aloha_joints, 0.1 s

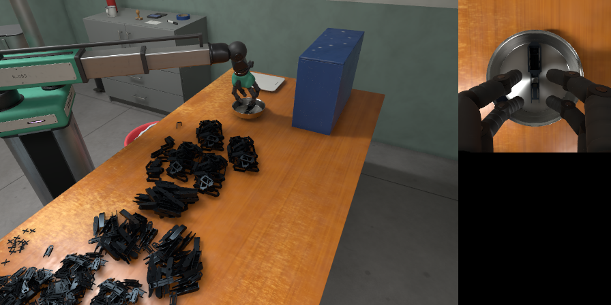R joints -83 192 207 16 -78 36, 99 932 83, -24 25 -94, 70 71 1, 27, tips 18 -21 147, 18 22 147, -18 22 147, -18 -22 147. Torso joints 734. Camera 1225 550 698, -77 20 -61, 28 96 -4
[-1.447, 0.192, 0.207, 0.279, -1.355, 0.621, 0.21, 0.018, -0.021, 0.147, 0.018, 0.022, 0.147, -0.018, 0.022, 0.147, -0.018, -0.022, 0.147, 0.734]

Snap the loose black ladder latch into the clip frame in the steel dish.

[-1.447, 0.192, 0.207, 0.278, -1.356, 0.621, 0.22, 0.018, -0.021, 0.147, 0.018, 0.022, 0.146, -0.018, 0.022, 0.146, -0.018, -0.022, 0.146, 0.706]
